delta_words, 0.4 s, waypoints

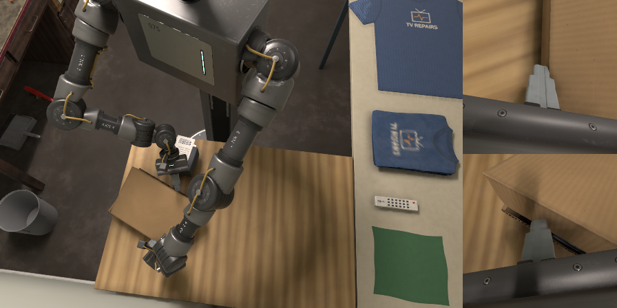R -194 1163 351, 13 75 -65, -98 1 -20, 0. L -284 1231 157, -48 79 38, 63 1 78, 0. Base. Camera 1295, 1 92 39, 100 -1 0

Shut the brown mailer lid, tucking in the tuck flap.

R left 2 down 28 near 4 tipaway 0 L right 1 down 1 away 2 tipaway 0 B500500500
